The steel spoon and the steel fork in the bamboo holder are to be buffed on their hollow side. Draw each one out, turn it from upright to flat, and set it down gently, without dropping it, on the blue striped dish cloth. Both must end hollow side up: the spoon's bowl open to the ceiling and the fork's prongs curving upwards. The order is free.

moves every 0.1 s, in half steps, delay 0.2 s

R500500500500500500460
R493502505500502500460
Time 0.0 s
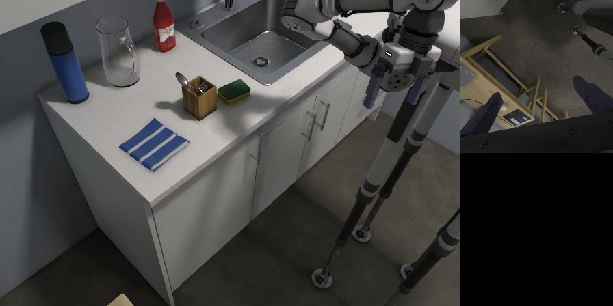C550 R588646411490597477592518534110e546636485

R482504514499506503460
R460508528498512505500
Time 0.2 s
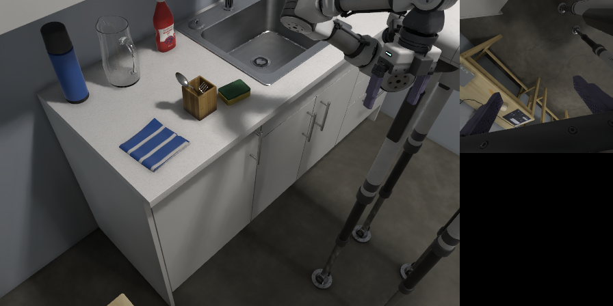C550 R588646411490597477592518534110e546636485

R437514545498518510460
R421520558496522511460e494518592
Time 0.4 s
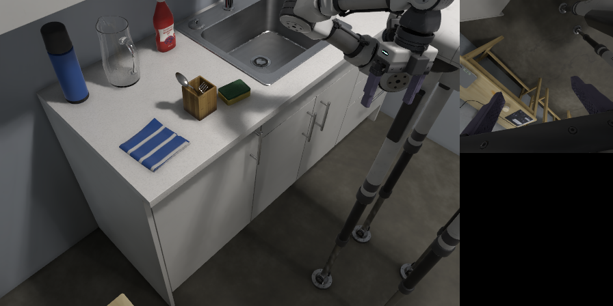C550 R586647412488597477593519531096e546636487

R412522564495524513471e503516608
R411522565495524513500e517510619
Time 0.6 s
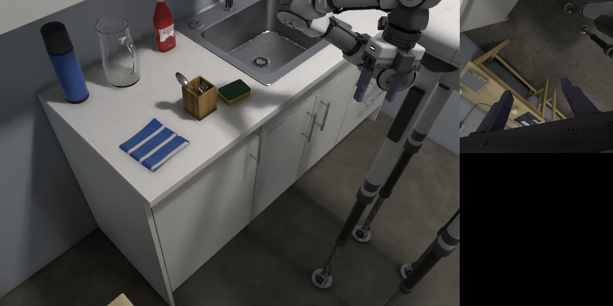C550 R579649417483596477594523525070e545638493

R411524565495524513500e523512614
R411526565493524514500e525522607
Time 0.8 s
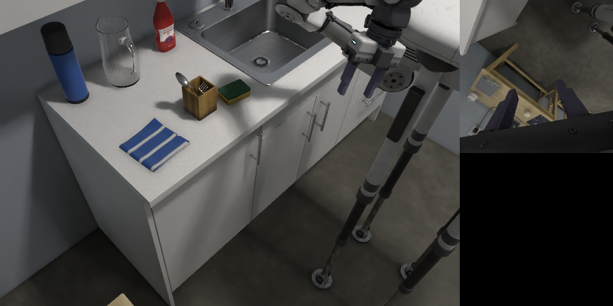C550 R570651424477594476595527516052e545640504

R412526564492524512500e533520606
R412528564492524512500e533528597
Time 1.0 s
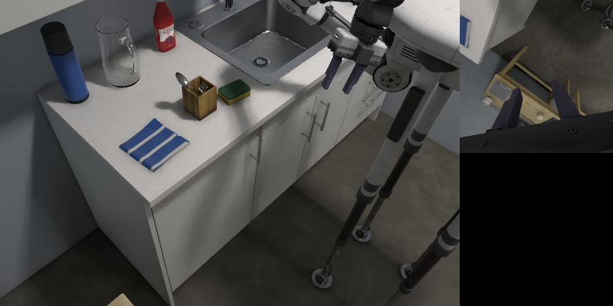C550 R561654431471593477595532507046e548641516

R413528566490524513500e528540584
R412530564490524513500e536536583
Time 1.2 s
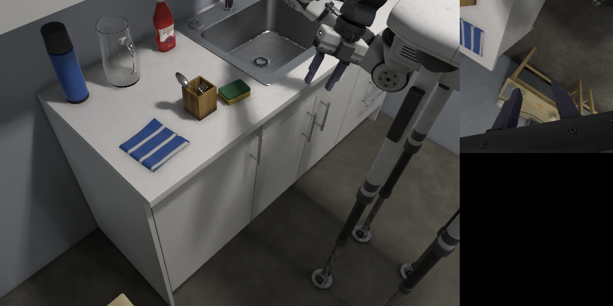C550 R552656438465591477593536498046e551643526

R411530565490524513500e547528582
R413532566490522513500
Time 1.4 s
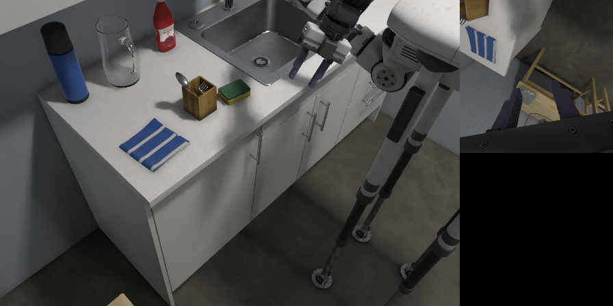C550 R543659444459588476591540489046e554647535

R415532565489522514500
R414534563489522514500
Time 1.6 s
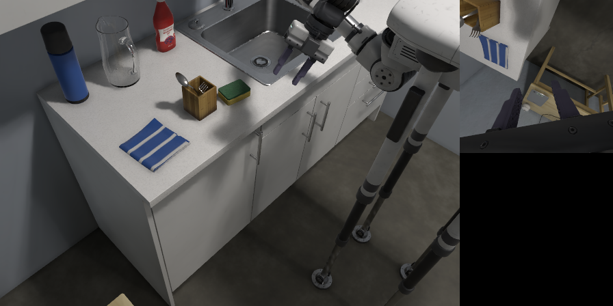C550 R534663451453585477588543480046e558650544

R414536563489522514500
R416536563487520515500e525564542
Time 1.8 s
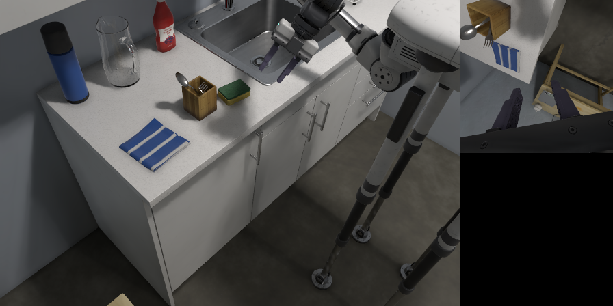C550 R525666458447582478584546472046e562655550

R416536563486520513500e524568540
R418538562486520513500e523568534
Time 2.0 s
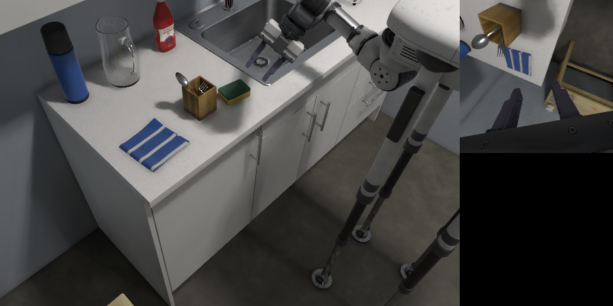C550 R517670464442579478579549463046e565661556

R423536559488518512500
R437530547490514511500
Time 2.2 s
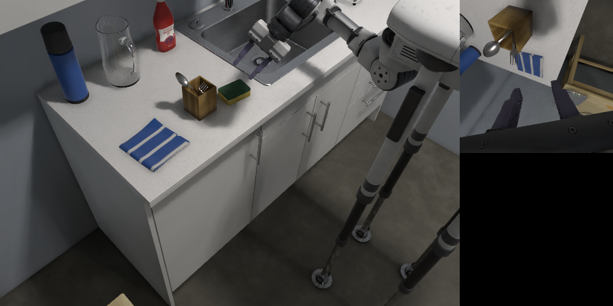C550 R508674471437575479575550456046e567668560

R455520533492510508500
R476512519495506504500
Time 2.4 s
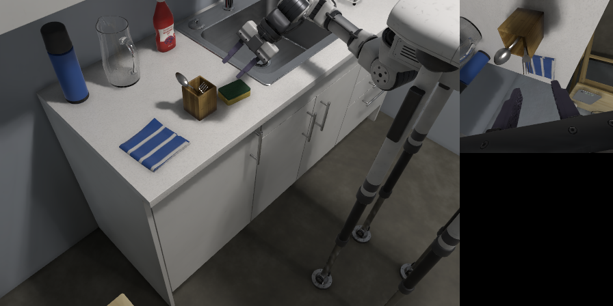C550 R502676475434572479571551450046e570675563

hold
hold
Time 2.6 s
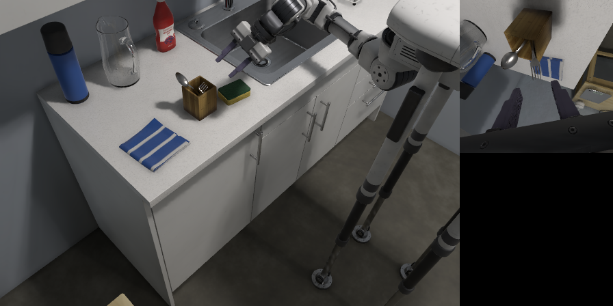C550 R497679480431569480567551446046e571678564

hold
hold
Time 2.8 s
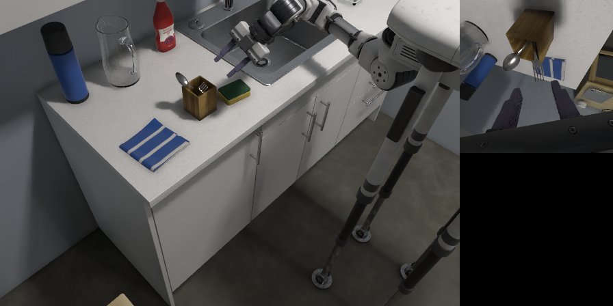C550 R496680480430569480566551445046e572680565

R499500498
R491508495
R483516492501502497500
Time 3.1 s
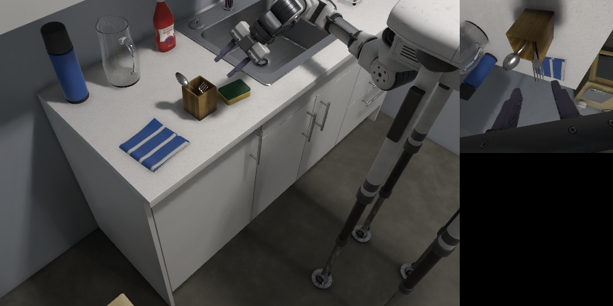C550 R496679480430569480566551445046e572679565

R472528486502502495500
R463536481502502495500
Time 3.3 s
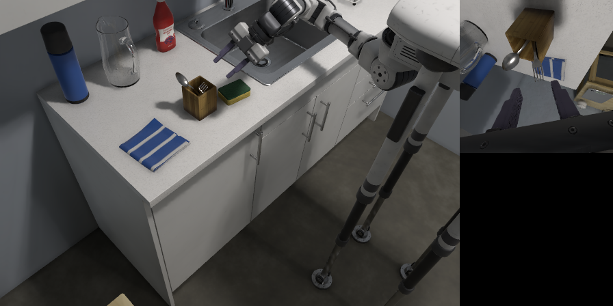C550 R495680479430569480566551445046e571680564

R460540483502502495500
R461538486
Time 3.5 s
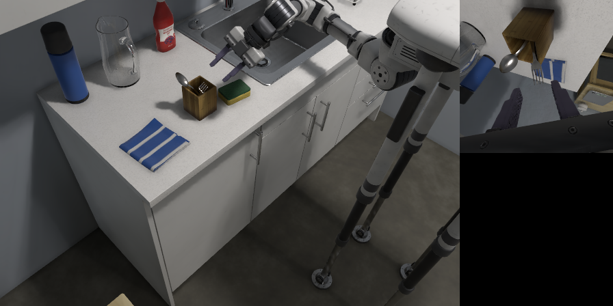C550 R492683478432571481567550445046e569679563

R467534488
R470530491
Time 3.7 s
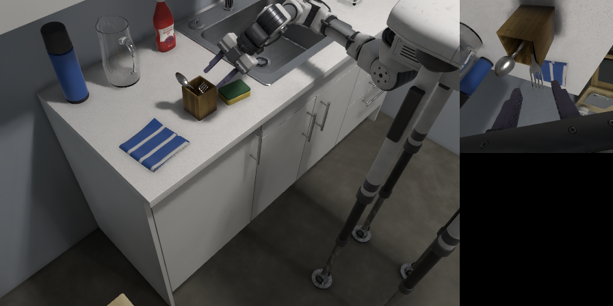C550 R488688476433572482567549445046e567680561

R480522494
R488514497
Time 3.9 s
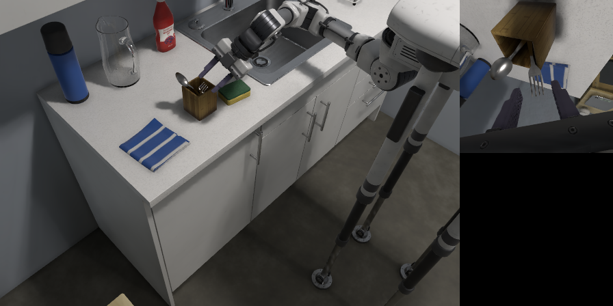C550 R485690475433572482568549445046e565681559

hold
hold
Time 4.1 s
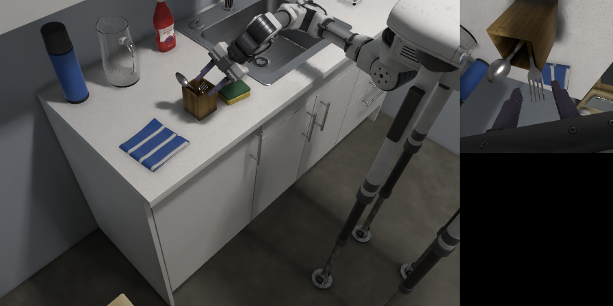C550 R483693474433572482567549445046e564683558

R500500500
hold
R500500500500500500460
R500500500500500500460
R500500500500500500460
hold
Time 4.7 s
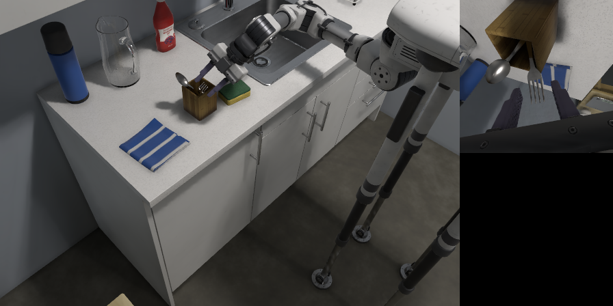C550 R482694474433572482567549445046e563683558

R500500500500500500460
R500500500500500500472
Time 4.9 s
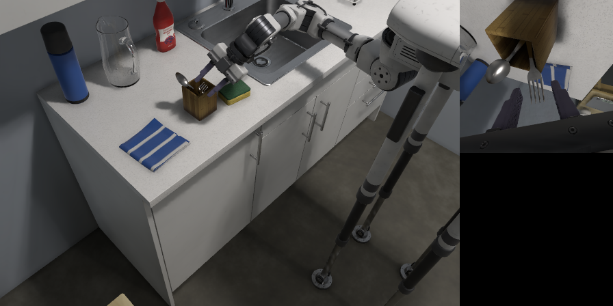C550 R482694474433572482567549445042e563683558

hold
hold
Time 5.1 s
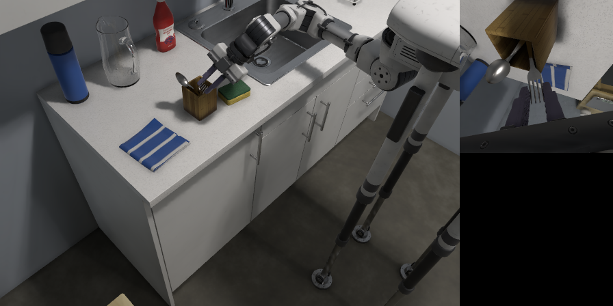C550 R482694474433572482567549445020e563683558

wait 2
R501492497
R503482492
R511464484
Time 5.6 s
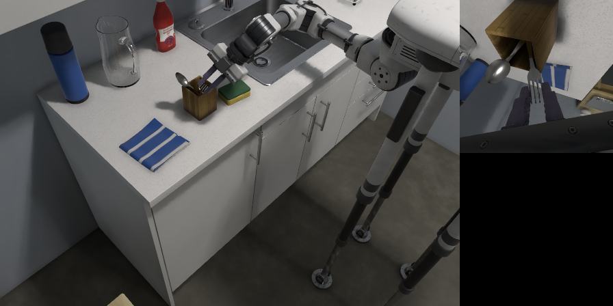C550 R482694474433572482567549445020e563683558

R516448476
R520430470e478458475
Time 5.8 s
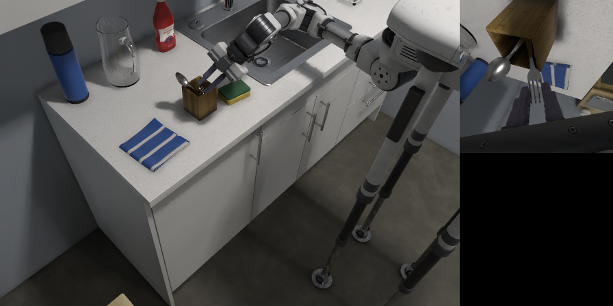C550 R482692474433572482567549445020e563682558

R520420465
R522418464
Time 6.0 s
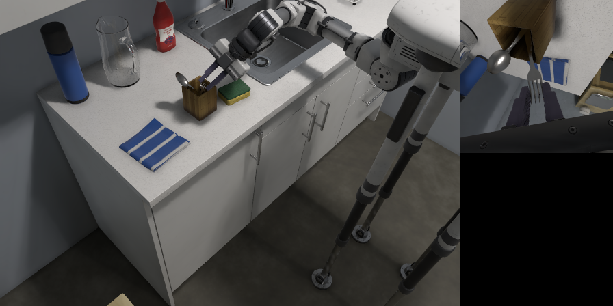C550 R484687472433572482567549445020e562678556

R521422467
R515440474
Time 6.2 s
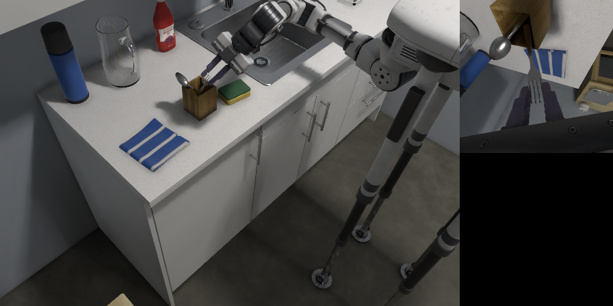C550 R485681469433572482567549445020e559674553

R510462483
R505482491
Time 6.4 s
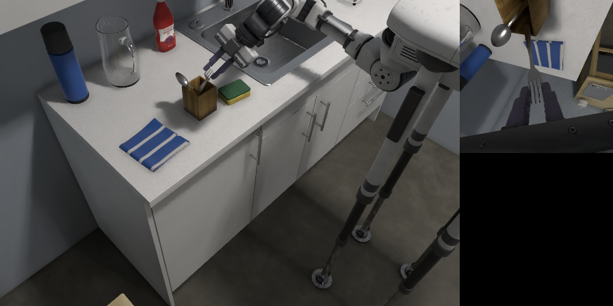C550 R488673466433572482567549445020e558668551

hold
hold
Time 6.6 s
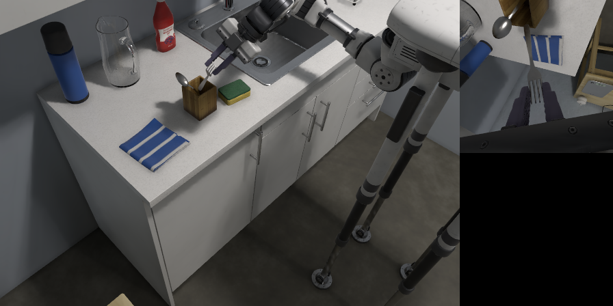C550 R489667463433572482567549445020e557664549

hold
R497504499504496500500
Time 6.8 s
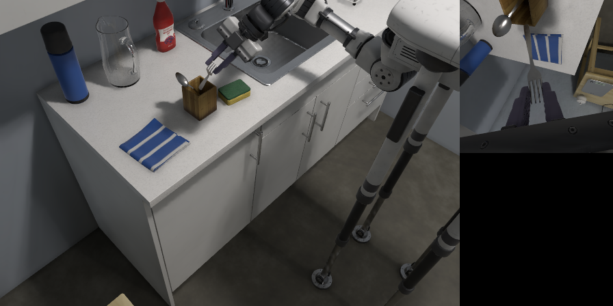C550 R489666462433572482567549445020e557664548

R493508494510492502500
R487514490517486504500
R484520487524480505500
